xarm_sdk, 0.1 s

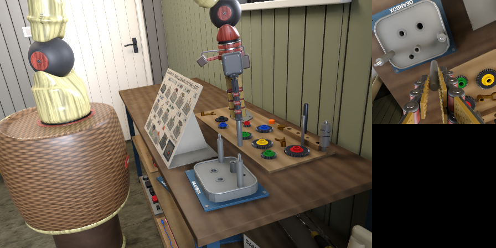R 576 -111 204, 8 -1 -100, 10 99 0, 14. Base. Camera 428 -911 494, -1 93 -36, 99 -3 -10
arm.set_servo_cartesian([576.2, -111.1, 204.5, 179.9, 4.8, 174.0])
arm.set_gripper_position(89)
base.move(0.0, 0.0, 0.0)

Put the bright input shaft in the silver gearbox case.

arm.set_servo_cartesian([526.9, -126.3, 206.1, 180.3, 4.3, 174.0])
arm.set_gripper_position(45)
base.move(0.1, 0.0, 0.0)
